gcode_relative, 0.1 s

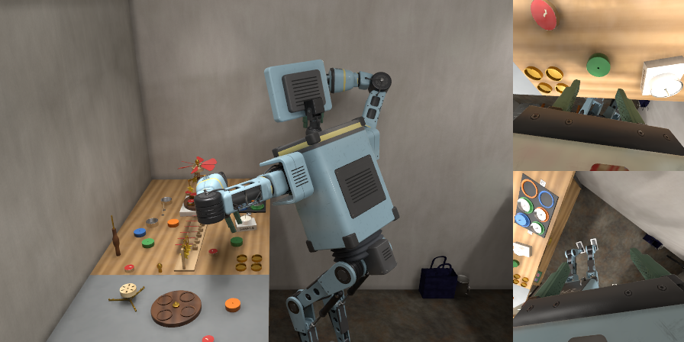R 341 -264 1187, 0 0 -100, 0 -100 0, 110. L 250 341 886, -31 -17 -93, 50 -87 -1, 66. Base. Camera -978 1347 1779, 68 -63 -38, -69 -73 -3

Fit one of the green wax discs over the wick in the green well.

T2 G91 G1 X-1.6 Y1.1 Z-5.7 A-0.2 B0.1 C0.0 S65.5
